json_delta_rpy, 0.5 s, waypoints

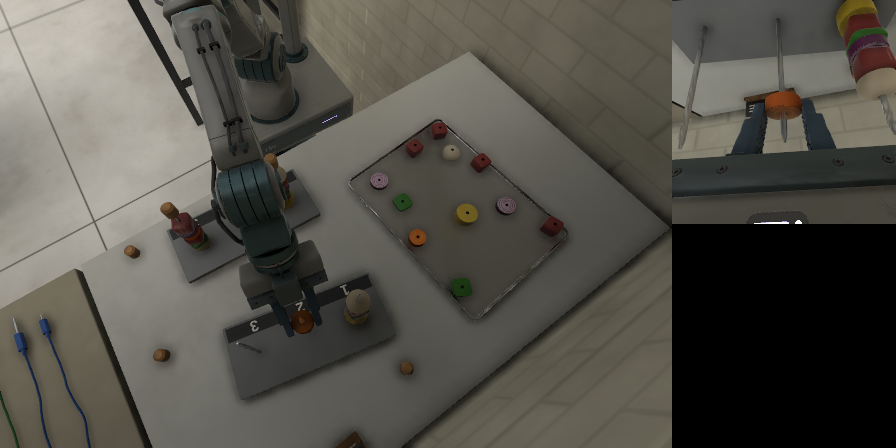R 701 -220 146, 60 -10 -80, 16 99 0, 34. Base. Camera 804 -213 712, -35 20 -92, 51 86 -1

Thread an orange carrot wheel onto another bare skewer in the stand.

{"arm": {"position": {"x": -0.6, "y": 0.0, "z": -94.9}, "rotation": {"roll": 0.1, "pitch": 0.0, "yaw": 0.1}, "grip": 0.29}}
